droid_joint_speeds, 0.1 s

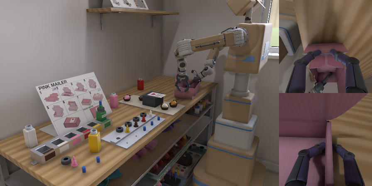R joints 74 14 -134 91 -6 -58 -138, 477 -123 23, 74 13 -66, 18 -98 1, 4, tips 0 -6 145, 0 15 146. L joints 78 40 -101 102 -56 -7 -21, 377 190 80, 7 -31 -95, 98 20 0, 24, tips 0 21 146, 0 -20 146. Torso joints 573. Base. Camera -286 1677 578, 56 -77 -31, -81 -58 -1

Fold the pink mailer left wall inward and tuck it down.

[0.01, 0.01, 0.01, 0.03, -0.02, -0.01, 0.00, 1.00, 0.000, 0.000, 0.000, 0.000, 0.000, 0.000, 0.14, -0.39, -0.24, -0.22, 0.06, 0.01, 0.22, 0.78, 0.000, 0.000, 0.000, 0.000, 0.000, 0.000, -0.005, 0.000, 0.000, 0.00]
